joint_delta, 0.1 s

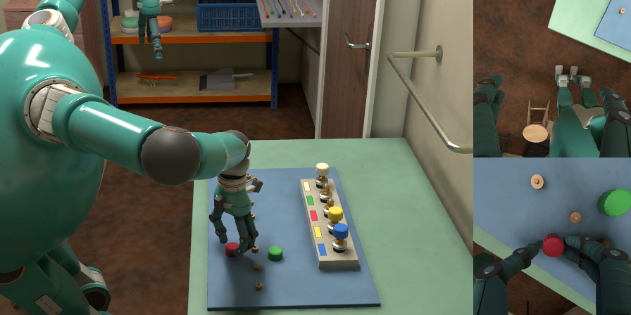R joints 83 94 -82 130 -97 66 -59, 360 -322 38, 0 0 -100, 44 -90 -1, 35, tips 0 -26 145, 12 25 146, -12 25 146. L joints 126 86 -69 130 -55 97 -14, 323 207 313, 0 0 -100, 0 -100 0, 126, tips 0 75 145, 12 -74 147, -12 -74 147. Torso joints 430. Base. Camera -6 -1393 880, 29 82 -49, 94 -33 0

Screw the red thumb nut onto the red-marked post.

R493495498497490495503494t500502500i500497500m500498500
